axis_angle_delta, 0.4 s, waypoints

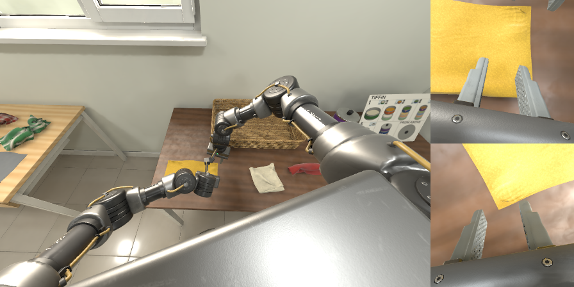R 510 -163 63, 4 9 -100, 54 83 9, 40. L 434 -93 68, 51 -20 -83, -52 -85 -12, 34. Base. Camera 120 -23 786, 56 -19 -81, -32 -95 0

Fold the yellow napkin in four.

right position: -0.2 0.0 -0.3; rotation: -0.16 -0.03 0.99 11.2
left position: -2.4 -3.7 -0.6; rotation: -0.41 -0.03 0.91 10.2
base: 0.0 0.0 0.0
